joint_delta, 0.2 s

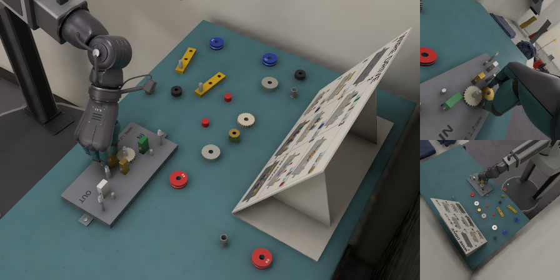R joints -3 77 50 -37 -67 81, 625 -68 31, 0 0 -100, 41 -91 0, 10, tips 14 26 122, 15 68 123, 7 33 70, -8 28 64, -17 31 56. Torso joints 703. Base. Camera 1211 -422 890, -41 48 -77, 75 66 1

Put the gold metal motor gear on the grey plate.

R499501499500499500499t500499500m500500501l501500501 B500500500
